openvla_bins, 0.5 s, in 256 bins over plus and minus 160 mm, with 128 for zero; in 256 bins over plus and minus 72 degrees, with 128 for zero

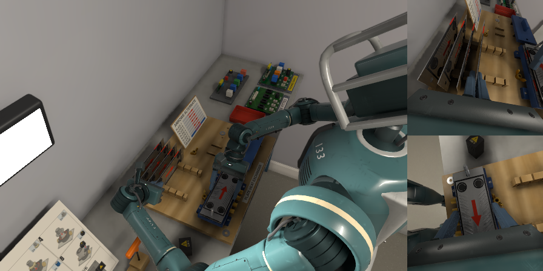R 68 189 1043, -24 93 28, -91 -32 27, 76. L -155 168 1049, 32 -6 95, 91 31 -28, 3. Base. Camera 946, 2 -71 -71

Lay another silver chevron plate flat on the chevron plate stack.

128 128 127 128 128 128 214 128 128 128 128 128 128 0 128 128 128
